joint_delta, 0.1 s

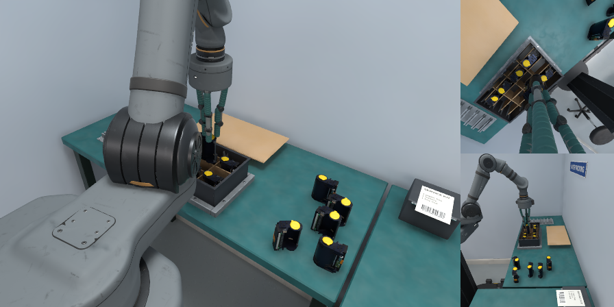R joints -10 -16 25 108 -14 53 14, 529 180 189, 1 1 -100, -4 -100 -1, 21. Torso joints 798. Base. Camera -7 -240 613, 68 45 -58, 57 -82 4

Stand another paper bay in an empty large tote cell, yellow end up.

R455486514481504501541496
